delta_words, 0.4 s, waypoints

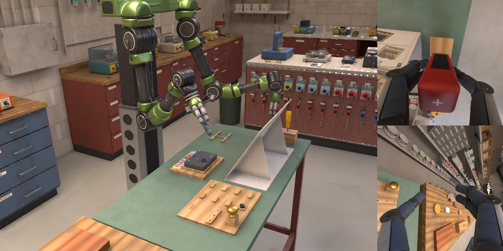R 54 501 1221, 29 38 -88, -26 -85 -45, 60, tips 0 -39 145, 12 38 146, -12 38 146. L 497 733 1950, 0 100 -1, 51 1 86, 36, tips 0 26 144, 12 -27 146, -12 -27 146. Base. Camera 1760, -1 38 93, 100 3 0

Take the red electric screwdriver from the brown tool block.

R left 21 down 13 near 11 tipnear 4 ccw 10 tipleft 8 open 1t500499500i500500500m500501501 L up 45 tipaway 0 close 15t500473489i500522493m500522493 B500500500
